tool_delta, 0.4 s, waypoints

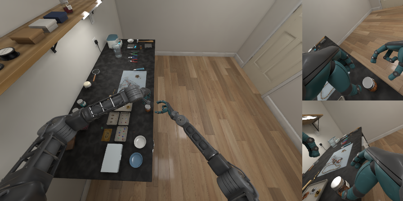R 50 689 390, -88 42 21, 22 -1 97, 70, tips 15 4 124, 23 89 125, 7 90 125, -10 40 66. L -35 592 394, 0 100 1, -38 1 -93, 48, tips 15 -15 124, 21 -78 126, 4 -79 125, -12 -79 121. Base. Head 13 57. Camera 771, 0 84 55, 100 0 0

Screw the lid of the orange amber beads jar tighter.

R504499494500500500501t500500500i500500500m500500500r500500500 L500500500500500500500t500500500i500500500m500501500r500500500 B500500500
